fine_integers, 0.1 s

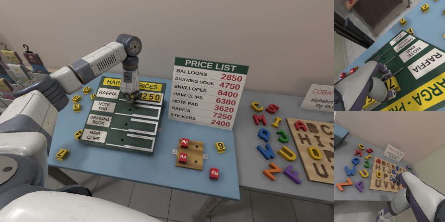R 470 -391 208, 0 0 -100, 98 -18 0, 96, tips 15 -12 123, 21 106 124, 4 106 125, -13 107 122, -28 104 102. L 550 405 123, 33 9 -94, 91 23 34, 30, tips 15 -23 124, 23 -69 125, 7 -69 125, -10 -43 56, -22 -42 51. Base. Head 25 49. Camera 121 32 638, 59 27 -76, 42 -91 0
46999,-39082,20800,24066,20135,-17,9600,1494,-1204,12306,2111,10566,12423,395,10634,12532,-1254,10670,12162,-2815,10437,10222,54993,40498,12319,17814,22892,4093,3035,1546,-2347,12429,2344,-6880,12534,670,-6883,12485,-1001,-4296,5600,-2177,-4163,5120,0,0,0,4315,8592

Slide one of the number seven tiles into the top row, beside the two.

46985,-39068,20775,24067,20137,-21,9600,1492,-1200,12307,2112,10562,12425,393,10631,12533,-1256,10666,12164,-2815,10434,10224,55018,39787,12170,17810,22881,4079,1503,1641,-4054,11982,2242,-6084,12337,562,-6187,12290,-1039,-4255,5597,-2109,-4079,5175,-4,20,-2,4296,8595
